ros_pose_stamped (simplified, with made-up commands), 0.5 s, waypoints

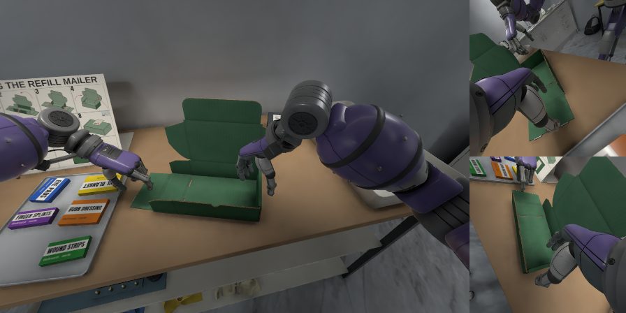R 457 -79 124, -18 -10 -98, 76 61 -20, 72, tips 15 4 124, 21 91 125, 4 92 125, -13 92 121. L 514 247 61, -2 -12 -99, 15 98 -12, 45, tips 15 -5 123, 15 -86 120, 6 -44 74, -10 -40 66. Base. Head -4 42. Camera 168 -5 474, 74 -5 -67, -7 -100 0
right_pose: {position: {x: 0.4571, y: -0.0788, z: 0.1244}, orientation: {x: -0.431, y: -0.896, z: 0.086, w: 0.057}}
right_gripper: {position: 0.0724}
right_thumb: {thumb_x: 0.0152, thumb_y: 0.0042, thumb_z: 0.1242}
right_index: {index_x: 0.0209, index_y: 0.0909, index_z: 0.1254}
right_middle: {middle_x: 0.0039, middle_y: 0.0924, middle_z: 0.1250}
right_ring: {ring_x: -0.0129, ring_y: 0.0921, ring_z: 0.1214}
left_pose: {position: {x: 0.5138, y: 0.2465, z: 0.0615}, orientation: {x: -0.078, y: -0.995, z: 0.061, w: 0.004}}
left_gripper: {position: 0.0448}
left_thumb: {thumb_x: 0.0153, thumb_y: -0.0051, thumb_z: 0.1228}
left_index: {index_x: 0.0153, index_y: -0.0861, index_z: 0.1204}
left_middle: {middle_x: 0.0062, middle_y: -0.0438, middle_z: 0.0743}
left_ring: {ring_x: -0.0102, ring_y: -0.0405, ring_z: 0.0662}
base: {forward: 0.0000, left: 0.0000, turn_left: 0.000}
head: {pan: -0.070, tilt: 0.733}

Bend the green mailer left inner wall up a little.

right_pose: {position: {x: 0.4513, y: -0.0182, z: 0.1144}, orientation: {x: -0.577, y: -0.795, z: 0.145, w: 0.114}}
right_gripper: {position: 0.0687}
right_thumb: {thumb_x: 0.0153, thumb_y: 0.0050, thumb_z: 0.1243}
right_index: {index_x: 0.0210, index_y: 0.0890, index_z: 0.1255}
right_middle: {middle_x: 0.0038, middle_y: 0.0891, middle_z: 0.1250}
right_ring: {ring_x: -0.0129, ring_y: 0.0889, ring_z: 0.1214}
left_pose: {position: {x: 0.5402, y: 0.2507, z: 0.0195}, orientation: {x: -0.081, y: -0.995, z: 0.060, w: 0.004}}
left_gripper: {position: 0.0298}
left_thumb: {thumb_x: 0.0150, thumb_y: -0.0164, thumb_z: 0.1106}
left_index: {index_x: 0.0156, index_y: -0.0762, index_z: 0.1098}
left_middle: {middle_x: 0.0061, middle_y: -0.0440, middle_z: 0.0738}
left_ring: {ring_x: -0.0102, ring_y: -0.0405, ring_z: 0.0661}
base: {forward: 0.0001, left: -0.0004, turn_left: 0.000}
